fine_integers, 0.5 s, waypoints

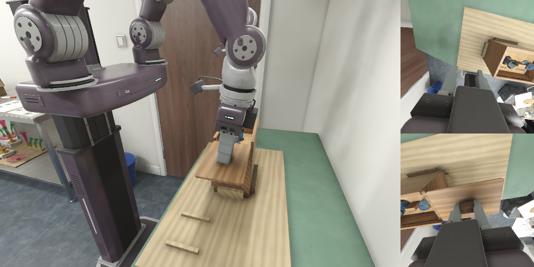R 441 -164 216, -15 1 -99, 1 -100 -1, 31. L 427 184 274, 0 0 -100, 1 -100 0, 43. Base. Camera 520 -548 455, -30 85 -44, 95 32 -4
44149,-16382,21577,-31256,-87,2339,3099,42669,18408,27407,-31389,-126,-2,4335,0,0,0

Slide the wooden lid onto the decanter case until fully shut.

44184,-14976,21460,-31166,-148,2295,138,42661,18410,27408,-31392,-127,-18,4335,-9,1,-1
